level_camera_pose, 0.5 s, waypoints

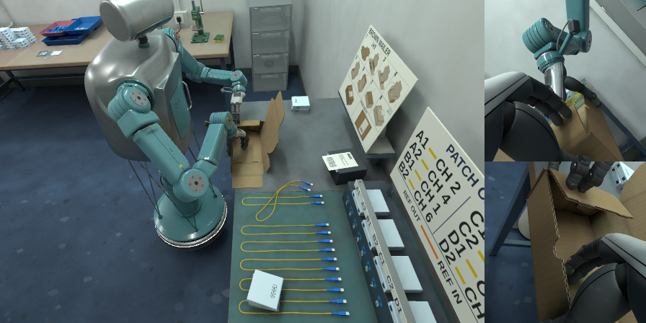R -83 796 813, -12 98 -13, 68 18 71, 65, tips 16 8 125, 21 91 125, 4 86 125. L -79 745 956, -1 82 -57, 0 57 82, 52, tips 15 -13 124, 21 -81 125, 5 -80 124. Base. Camera 1621, -5 73 68, 100 7 0
R479699453488598487568518571065t500500500i500500500m500500500 L480686489499582443500557582052t500500500i500500500m500500500 B500500500

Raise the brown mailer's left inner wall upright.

R479700453486598485568520571065t499498500i500497500 L480689488500588453501547588053t500499500i500501500m499498502 B501500500
